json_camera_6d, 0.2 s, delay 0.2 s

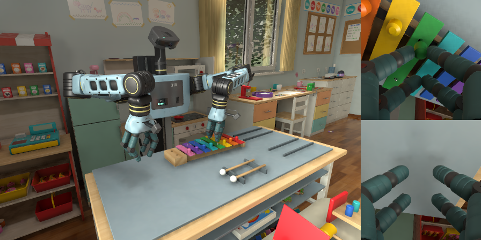R -126 104 620, -6 93 37, -71 22 -67, 25, tips 19 -20 131, 19 21 131, -19 21 131, -19 -20 131. L 148 72 854, -9 94 33, -49 25 -84, 10, tips 19 13 131, 19 -14 131, -19 -6 128, -19 8 128. Base. Camera 390, -4 -96 -27
{"right": {"position": [-0.126, 0.104, 0.620], "rotation": [0.700, 0.299, -0.648, -0.711, 0.219, -0.668], "gripper": 0.025, "thumb": [0.019, -0.020, 0.131], "index": [0.019, 0.021, 0.131], "middle": [-0.019, 0.021, 0.131], "ring": [-0.019, -0.020, 0.131]}, "left": {"position": [0.148, 0.072, 0.854], "rotation": [0.870, 0.239, -0.432, -0.485, 0.251, -0.837], "gripper": 0.010, "thumb": [0.019, 0.013, 0.131], "index": [0.019, -0.014, 0.131], "middle": [-0.019, -0.006, 0.128], "ring": [-0.019, 0.008, 0.128]}, "base": [0.000, 0.000, 0.000]}

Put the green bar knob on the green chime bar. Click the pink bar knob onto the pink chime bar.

{"right": {"position": [-0.126, 0.104, 0.620], "rotation": [0.700, 0.299, -0.648, -0.711, 0.218, -0.668], "gripper": 0.025, "thumb": [0.019, -0.020, 0.132], "index": [0.019, 0.020, 0.131], "middle": [-0.019, 0.021, 0.131], "ring": [-0.019, -0.020, 0.131]}, "left": {"position": [0.147, 0.081, 0.856], "rotation": [0.870, 0.238, -0.432, -0.485, 0.251, -0.837], "gripper": 0.000, "thumb": [0.019, 0.007, 0.129], "index": [0.019, -0.004, 0.127], "middle": [-0.019, -0.004, 0.127], "ring": [-0.019, 0.005, 0.127]}, "base": [0.000, 0.000, 0.000]}
